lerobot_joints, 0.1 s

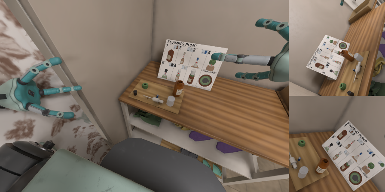R joints 84 56 -45 140 -136 79 -61, 464 -119 1229, 75 60 -29, 62 -79 -4, 142, tips 0 -82 147, 71 41 147, -71 41 147. L joints 4 39 77 139 -85 114 -153, 236 326 1148, 60 -79 -7, -76 -55 -34, 142, tips 0 82 147, 71 -41 147, -71 -41 147. Torso joints 333. Base. Head 20 47. Camera 95 35 1367, 64 23 -73, 34 -94 1
{"right_j1.pos": 84.0, "right_j2.pos": 55.6, "right_j3.pos": -44.6, "right_j4.pos": 139.8, "right_j5.pos": -136.2, "right_j6.pos": 79.2, "right_j7.pos": -60.8, "right_grip.pos": 100, "right_thumb_x.pos": 0.0, "right_thumb_y.pos": -81.8, "right_thumb_z.pos": 146.7, "right_index_x.pos": 70.7, "right_index_y.pos": 40.8, "right_index_z.pos": 146.7, "right_middle_x.pos": -70.7, "right_middle_y.pos": 40.8, "right_middle_z.pos": 146.7, "left_j1.pos": 4.2, "left_j2.pos": 38.7, "left_j3.pos": 76.8, "left_j4.pos": 138.6, "left_j5.pos": -85.1, "left_j6.pos": 113.7, "left_j7.pos": -152.5, "left_grip.pos": 100, "left_thumb_x.pos": 0.0, "left_thumb_y.pos": 82.0, "left_thumb_z.pos": 146.6, "left_index_x.pos": 71.1, "left_index_y.pos": -41.1, "left_index_z.pos": 146.5, "left_middle_x.pos": -71.1, "left_middle_y.pos": -41.1, "left_middle_z.pos": 146.5, "t1.pos": 332.8, "forward.pos": 0.0, "left.pos": 0.0, "turn_left.pos": 0.0, "pan.pos": 20.1, "tilt.pos": 47.1}

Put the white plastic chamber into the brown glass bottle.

{"right_j1.pos": 84.0, "right_j2.pos": 55.5, "right_j3.pos": -44.6, "right_j4.pos": 139.7, "right_j5.pos": -136.2, "right_j6.pos": 79.3, "right_j7.pos": -60.9, "right_grip.pos": 100, "right_thumb_x.pos": 0.0, "right_thumb_y.pos": -81.8, "right_thumb_z.pos": 146.7, "right_index_x.pos": 70.7, "right_index_y.pos": 40.8, "right_index_z.pos": 146.8, "right_middle_x.pos": -70.7, "right_middle_y.pos": 40.8, "right_middle_z.pos": 146.8, "left_j1.pos": 4.2, "left_j2.pos": 38.7, "left_j3.pos": 76.8, "left_j4.pos": 138.4, "left_j5.pos": -85.2, "left_j6.pos": 113.8, "left_j7.pos": -152.7, "left_grip.pos": 100, "left_thumb_x.pos": 0.0, "left_thumb_y.pos": 82.0, "left_thumb_z.pos": 146.6, "left_index_x.pos": 71.1, "left_index_y.pos": -41.1, "left_index_z.pos": 146.5, "left_middle_x.pos": -71.1, "left_middle_y.pos": -41.1, "left_middle_z.pos": 146.5, "t1.pos": 332.8, "forward.pos": 19.5, "left.pos": -42.8, "turn_left.pos": 1.8, "pan.pos": 20.1, "tilt.pos": 47.1}
